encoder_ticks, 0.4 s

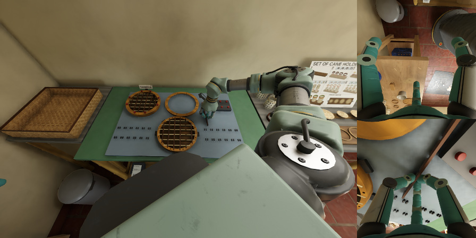R joints 74 70 -102 99 -122 75 -53, 416 -445 31, 0 0 -100, -44 -90 0, 1, tips 0 -11 147, 6 5 145, -5 5 146. L joints 114 77 -95 120 -123 129 -93, 359 401 317, 0 0 -100, 0 -100 0, 142, tips 0 82 147, 71 -41 147, -71 -41 147. Torso joints 417. Base. Head -30 53. Camera 89 -38 644, 52 -31 -80, -51 -86 0
2892,2844,886,3171,664,2907,1443,1,0,-11,147,6,5,145,-5,5,146,3349,2929,962,3412,652,3521,992,142,0,82,147,71,-41,147,-71,-41,147,417,0,0,2048,1702,2647

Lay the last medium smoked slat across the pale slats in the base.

2915,2854,890,3194,659,2939,1443,2,0,4,139,-10,-5,135,9,-6,135,3350,2929,962,3412,652,3521,992,142,0,82,147,71,-41,147,-71,-41,147,417,0,0,2048,1702,2647
